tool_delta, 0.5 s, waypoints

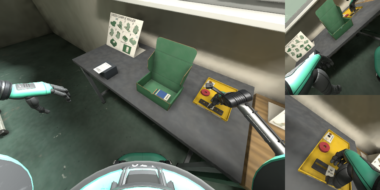R 419 492 305, -3 100 6, 70 -2 72, 42, tips 15 18 125, 21 75 125, 4 75 125, -13 75 121, -27 77 109. L -364 350 210, 0 100 -1, -70 -1 -71, 66, tips 15 -6 124, 21 -88 125, 4 -88 125, -13 -89 121, -27 -91 109. Base. Head 0 47. Camera 1306, 0 80 60, 100 0 0

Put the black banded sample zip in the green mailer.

R498499521500500500501t500500500i500500500m500500500r500500500l500500500 L500500500500500500501t500500500i500500500m500500500r500500500 B500500500 E500500
